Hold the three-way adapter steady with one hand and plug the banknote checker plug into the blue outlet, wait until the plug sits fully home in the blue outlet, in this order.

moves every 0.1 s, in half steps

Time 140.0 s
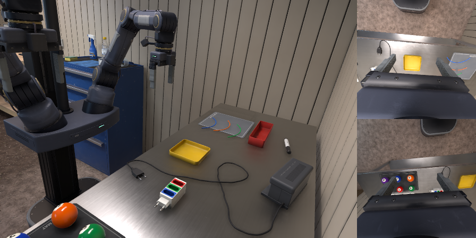C523 R417539381500600500552500586110e350493421 L488554466500600500552500586110e444495532

R499498501 L499498501
R510504507499500499500 L501502490499502499500
R526512514497502494460 L507506470497508494475
R550526524493504487460 L514512441493516490500
R568540531489506483460 L519520415489522486500
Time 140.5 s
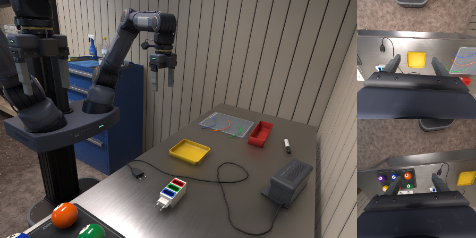C523 R424543384506600497553500585074e351493421 L490556457504600497558500581085e446497527

R577552533486508477471 L523528399486530483500
R578558532484508476500 L526532397483534480500
R575560529484508476500 L523534397480536480500
R575566529483508475500 L525538395477538478500
R572570526483508475500 L525540395474538480500
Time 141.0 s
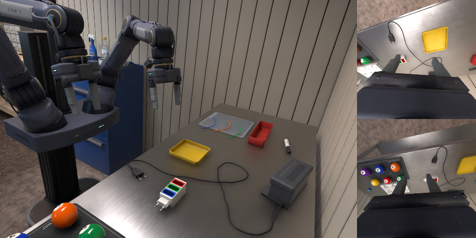C523 R444559391525595481560500580053e353493421 L496566430517596477580500560085e450504514

R569572526483510475500 L523542397473540482500
R567572524481510476500 L523546399472540483500
R564574524481508476500 L523550402470540485500
R560576522483508477500 L523550405467540487500
R558580521481508479500 L523554405467542490500
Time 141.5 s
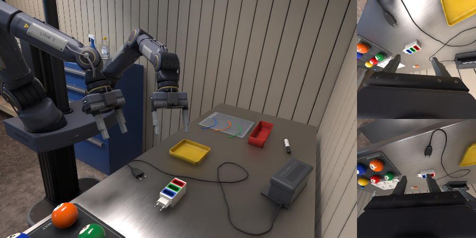C523 R461579397540585465566500575053e365496418 L502579403514584448596500527085e459517505

R555580521481508479500e582522494 L522556409469540492500
R552584521483506480500 L519562412469538495500
R547584518484506482500 L519566421470536496500
R540584517484506485500 L518570431473532499500
R530570513489504489500 L514564449480522500500
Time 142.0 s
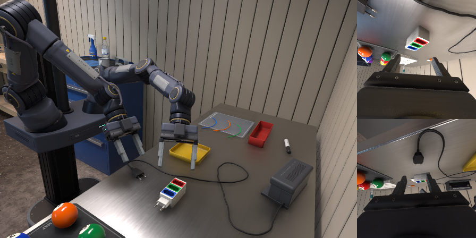C523 R474601401549572451570501571053e388503418 L507596382496569428600500495085e469546494

R517546508 L508544472489510500500
R507524504 L501522487
hold
hold
hold
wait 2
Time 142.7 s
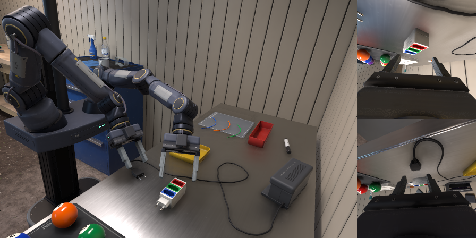C523 R475606402550571450570500571053e394507417 L508600379495567426600500493085e468557488

L496498504
R497496503 L496496504
hold
R497498503
hold
hold
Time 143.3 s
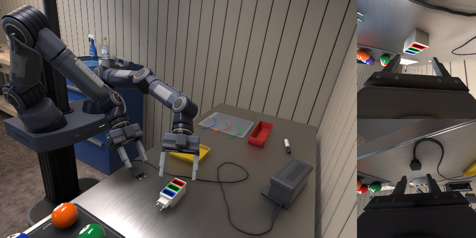C523 R475606402550571450570500571053e394507417 L508600379495567426600500493085e468556489

R500510500 L497510503
R500526500 L497528503
R500534500501502499500 L499540504
R500532500 L500536503
R499524501 L497530503500498500500
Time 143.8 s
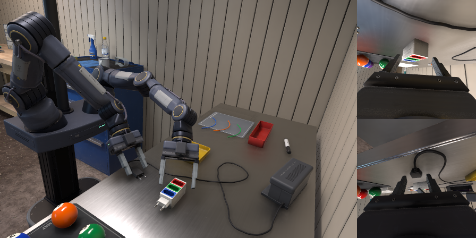C523 R475613401550571450571499570053e398511416 L508608379495567426600500493085e469560489

R499516501 L497526503
R499508501 L499520504
R499504501 L500514503
L497506503
L497502503
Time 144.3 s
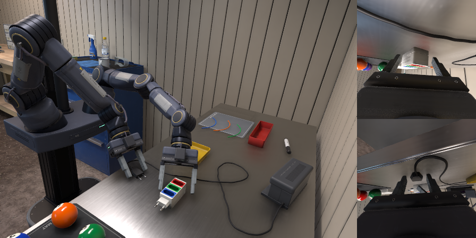C523 R475615401550571450571499570053e399512415 L508612379495567426600500494085e469562489

hold
R499498501500500500460 L497498503500500500460
R499498501500500500460 L496498501500500500460
R499498501500500500460 L497498503500500500460
hold
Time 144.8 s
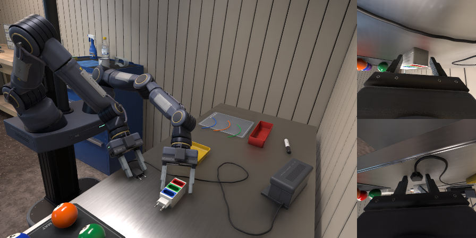C523 R475615401550571450571499570040e399512415 L508613379495567426600500494065e469562489

R499498501500500500460 L497498503500500500460
R499498501500500500465 L500498503499500499460
L497498503499500499490
L499498504500500500490
L497500503501500499490
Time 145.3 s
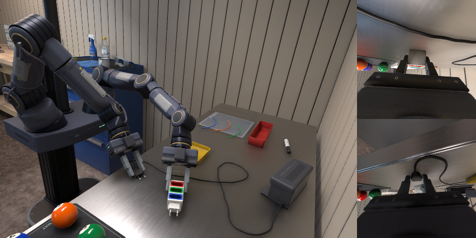C523 R475615401550571450571499570034e399512415 L508612380495567426600500494041e469562489

L499498501501500499490
hold
L497500503500500500500
L497500503
hold
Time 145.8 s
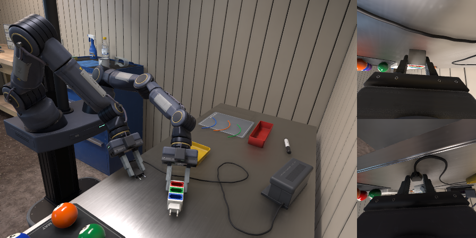C523 R475615401550571450571499570034e399512415 L508612379495567426600500494041e469562489

hold
R491480489
R486460475501502501500
R479438456509510508500
R481428448516520515500 L497498503
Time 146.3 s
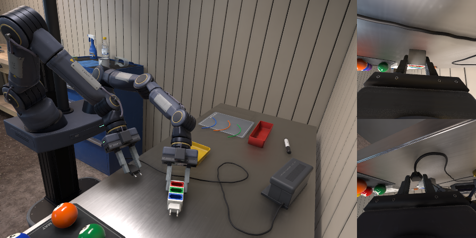C523 R472606395545574451574500567034e393507415 L508612379495567426600500494041e469562489

R487428451524530521500 L492498506500504500500
R493442462531536525500 L483498509500508500500
R498458473537536525500 L473496513500516500500
R501468479540534522500 L465496516500520500500
R503474483543536520500 L462496519500524500500
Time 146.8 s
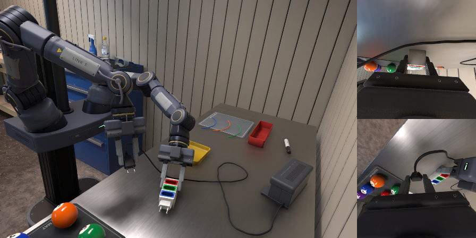C523 R472593385515594468591500541034e389508412 L502612382487567427598500482041e471560492

R506476486543538517500e535552467 L461496520500524500500
R507482490543536514500 L459496519500524500500
R508486489542536511500 L458498517500524500500
R510490490542536508500 L459498519500524500500
R510492490544538504500 L461498520500524500500
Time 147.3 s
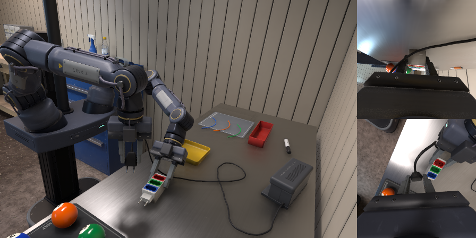C523 R474589382500600505600500509034e399522405 L492612386471567432592500461041e473559495

R510496493544536501500 L462498519500522500500
R511498494544536498500 L463500517499522501500
R514502497544538496500 L472500514500516500500
R513506499542538494500 L483500509500510500500
R511510500542536491500 L492500506
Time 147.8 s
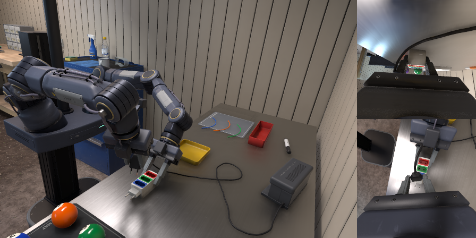C523 R478590380511590541597500475034e404538398 L486612389462567436586500448041e474559496

R513516504541536487500
R514524506539536483500
R513528510537534483500
R510528510527524487500
R506524508514514491500
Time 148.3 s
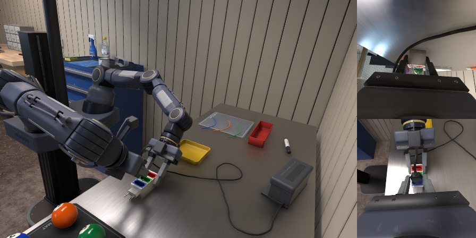C523 R481597381535572560587500450034e395545389 L485612389462567436586500448041e474559496

R503512506
R500502506
hold
R497498503500500500500
hold
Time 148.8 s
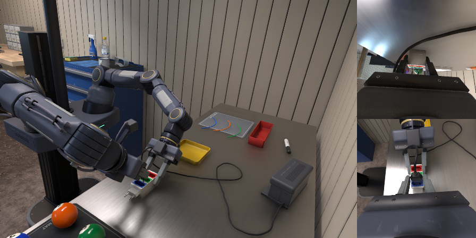C523 R481598382536571561586500449034e394545388 L485612389462567436586500448041e474559496

R494500497500502500500
R493502493501502499500
R493506493
R496512499
R499514504
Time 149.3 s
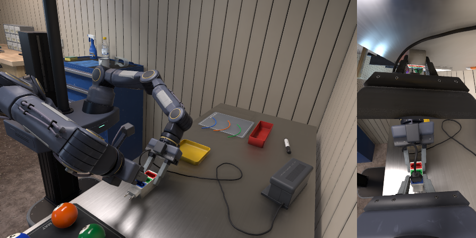C523 R480600380537570561586499448034e393547387 L485612389462567436586500448041e474559496

R499516504
R499514504
R499510501
R499508501499502499500
R499508501
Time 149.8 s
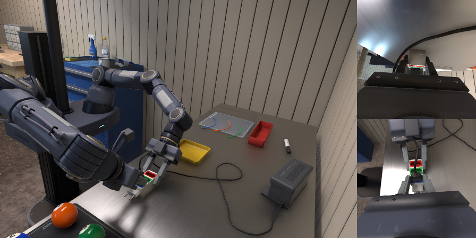C523 R480604380538570561585499448034e392548386 L485612389462567436586500448041e474559496

R497508503
R499508501
hold
hold
R500502503499500501500
